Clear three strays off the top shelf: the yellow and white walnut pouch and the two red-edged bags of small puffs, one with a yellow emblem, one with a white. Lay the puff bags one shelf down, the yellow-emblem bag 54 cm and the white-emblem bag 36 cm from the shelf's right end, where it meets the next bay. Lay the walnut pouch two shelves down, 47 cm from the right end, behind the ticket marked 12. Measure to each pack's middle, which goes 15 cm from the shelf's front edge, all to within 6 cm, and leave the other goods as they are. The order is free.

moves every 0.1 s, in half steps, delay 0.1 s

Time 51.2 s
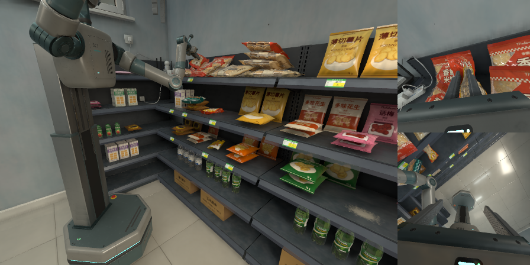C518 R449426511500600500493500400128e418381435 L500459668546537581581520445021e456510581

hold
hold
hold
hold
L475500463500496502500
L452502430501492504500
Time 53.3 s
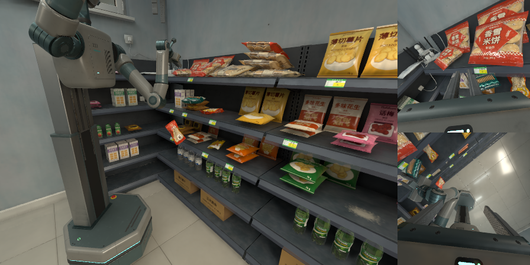C518 R449426511500600500493500400128e418381435 L463480600527536589588528462023e433537530

L501618417499506494500e391596547
L516624423497510492500e391586547
L529626428497512490500e400574550
L541624430495512491500e411560544
L552622433493512491500e421546531
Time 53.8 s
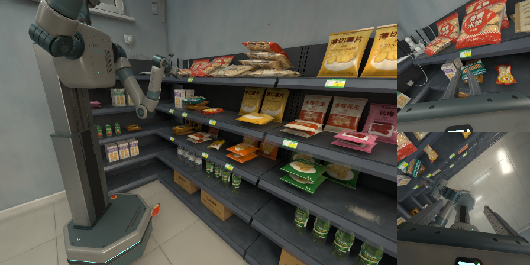C518 R449426511500600500493500400128e419381435 L466504584534534588588523458023e411556538

L566618437491514491500e436532517
L579612439489516491500e460522521
L593602443487516492500e485512520
L606590450485518492500e501502510
L618578458485518494500e513492490
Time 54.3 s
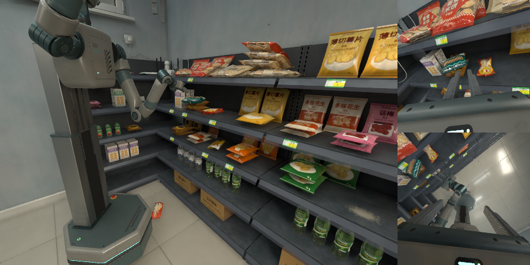C518 R449426511500600500493500400128e419381435 L481526571543536583585515449023e400563543

L628568463485520494500e526486486
L635554470485520496500e545478492
L642542475486520498500e561472502
L645530483486520498500e572466509
L648524488488522500500
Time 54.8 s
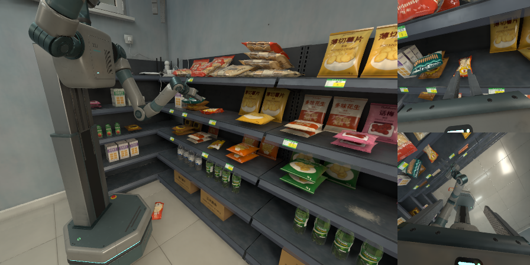C518 R449426511500600500493500400128e418381435 L510539565555543572577507437023e408558543

L649518494488522500500
L649516498488522502500
L648516503488522502500
L646520507488520504500
L641528512488520504500e583440529
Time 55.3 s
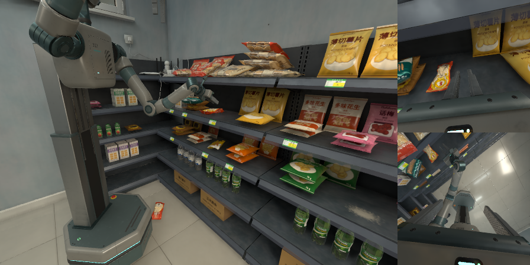C518 R449426511500600500493500400128e418381435 L540544565563548561568503427023e424549545

L633534515488518504500e579438532
L611542517490516503500
L589546518493512505500
L563546518493508505500
L540540515
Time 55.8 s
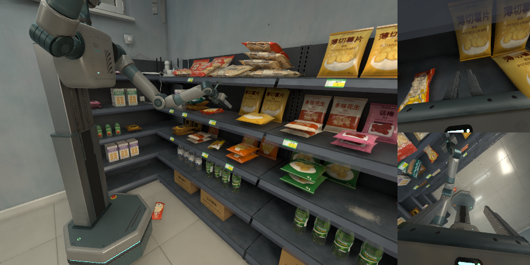C518 R449426511500600500493500400128e418381435 L562553568566554552562501421023e437539550

L521526509
hold
hold
hold
hold
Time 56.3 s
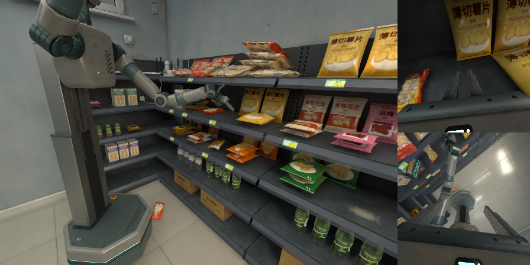C518 R449426511500600500493500400128e418381435 L565557569566555551561500421023e438538551

L498496500500500500540
L498496500500500500540
L498498500500500500540
L498498500500500500540
L498498500500500500540
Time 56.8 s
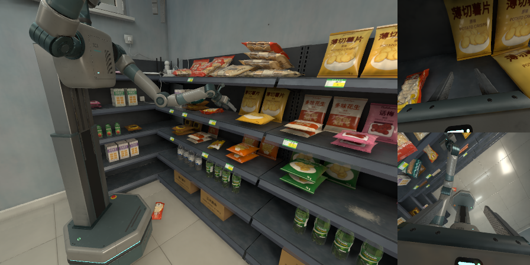C518 R449426511500600500493500400128e418381435 L565557569566555551561500421094e438537551

L498496500500500500522
hold
hold
L496494499
L494482497501502496500
L489466493505502491500
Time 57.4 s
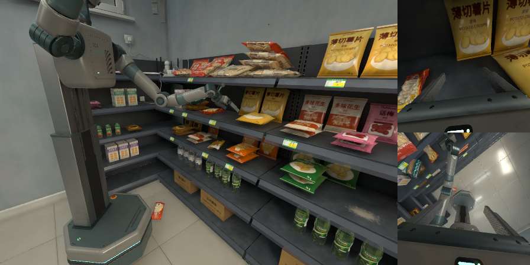C518 R449426511500600500493500400128e418381435 L565557569566555551561500421116e438537551

L476452483509502489500
L458444471510500487500
L435450450511500489500
L417460436509500489500
L405478424
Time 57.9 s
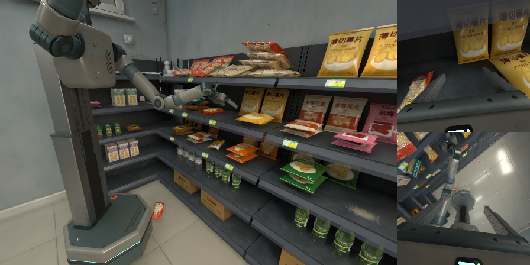C518 R449426511500600500493500400128e418381435 L558548564571547553560500420116e431544548

L399490421503500496500e432546463
L398502419
L398512419502502498500
L398518419
L401522420e434534476
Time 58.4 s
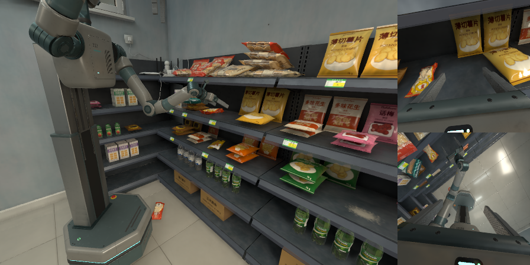C518 R449426511500600500493500400128e418381435 L539548548573544553559500419116e416554540

L412520431500500500500e453526494
L428520443e466518499
L453514464
hold
hold
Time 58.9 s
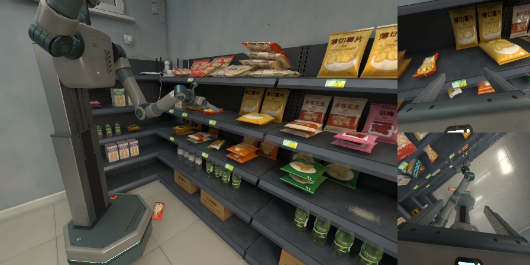C518 R449426511500600500493500400128e419381435 L524551536573544553559500419116e408558539

hold
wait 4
L496498503
hold
hold
hold
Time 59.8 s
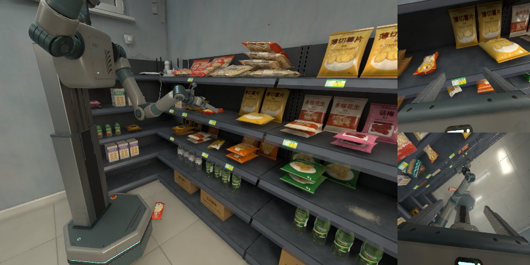C518 R449426511500600500493500400128e418381435 L523552535573544553559500419116e407558539

hold
R486488502 L479522511496502499503
R476478501 L457546522494504499505
R460462503 L434572535492504497500
R448452505 L421584543489504495503
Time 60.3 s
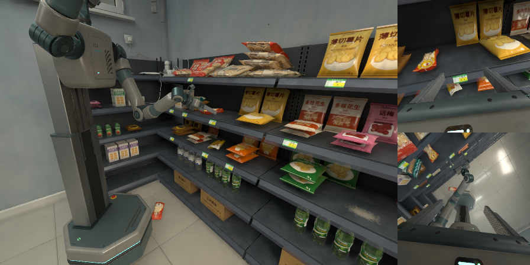C518 R446424511500600500493500400128e417380435 L518558538574545550557497418121e401562542

R448452505 L414594548487502496500e395546560
R456458504 L409598546488502498500e391540563
R472472502 L409602546486500500500e393534561
L409604546486498502500e393526557
L409604546484498502500
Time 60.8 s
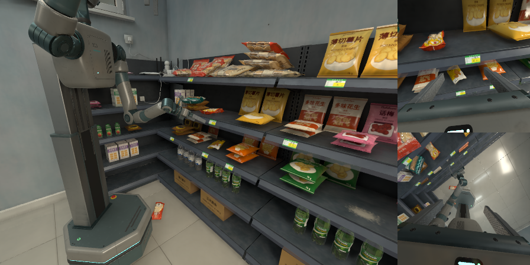C518 R439417512500600500493500400128e413377436 L501578547575549545557489418124e378570554

L409604546484496504500
L407604545485494506500
L407604545483492508500
L407604543481492509500e414500538
L407606545481490511500e420496537
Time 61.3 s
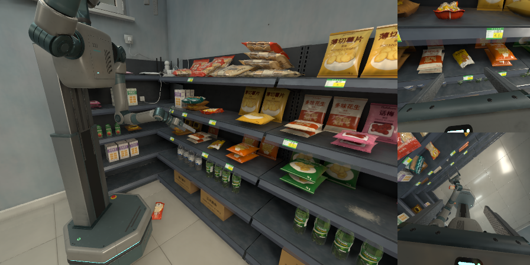C518 R439416512500600500493500400128e413377436 L483599556571557542560482422124e357572562

L405606545480488513500e426494532
L403608543480486517500e430492523
L403608541478484519500e438492516
L400608539479482521500e445492513
L400608539477478523500e451492509
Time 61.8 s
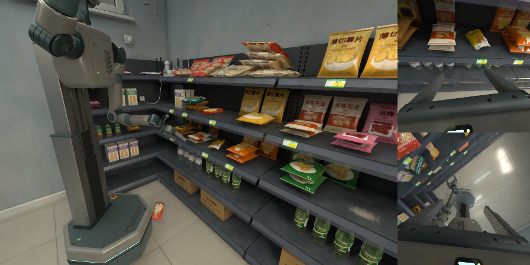C518 R439416512500600500493500400128e413377436 L464621565560570539569478432124e343570568

L398608538477476523500e458492506
L398608536475474526500e466492503
L396608534475472527500e472494500
L395604530476470529500e479496497
L395600528478468529500e485498494
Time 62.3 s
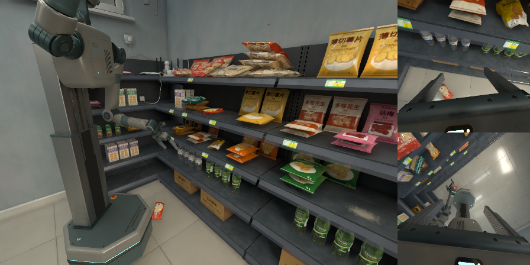C518 R439416512500600500493500400128e413377436 L443644572540585535584481449124e335569568

L393596526478468529500
L392594524478466529500
L392592522480464529500
L391590518481464527500
L401580515485468522500e499500494
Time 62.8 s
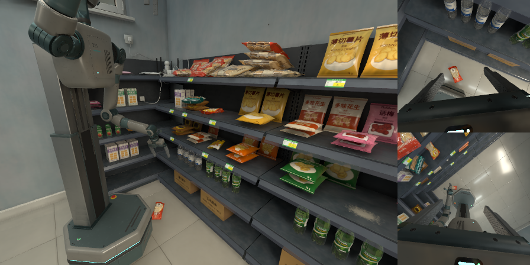C518 R439416512500600500493500400128e413377436 L424661577517594529595492470124e333569567

L415564513488472518500
L443540510
L468520504497490506500
hold
hold
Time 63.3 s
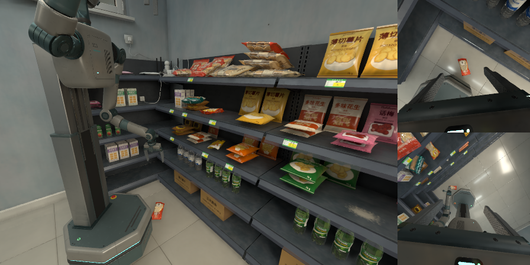C518 R439416512500600500493500400128e413377436 L411672579504597524599500485124e332568566

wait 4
R494498499 L500500498
R492496497
hold
hold
R496498499
